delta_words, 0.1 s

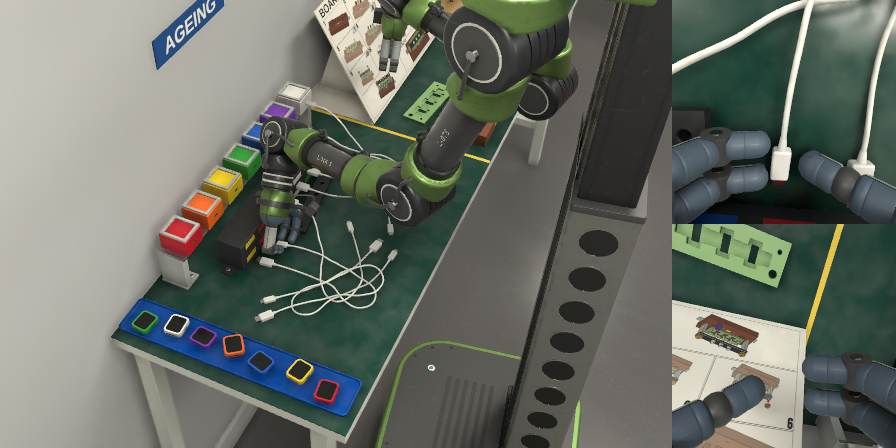R 115 1135 1588, -8 100 1, -12 0 -99, 22, tips 0 -20 130, 12 19 131, -12 19 130. L -109 1290 1176, 7 99 -9, -37 -5 -93, 18, tips 0 18 130, 12 -17 131, -12 -17 130. Base. Camera 1292, 0 72 69, 100 0 0

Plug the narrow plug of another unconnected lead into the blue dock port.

R right 0 tipaway 0 close 1t500499499i500500501m500500500 L down 2 tipaway 0 open 1t500500500i500500500m500500500 B500500500
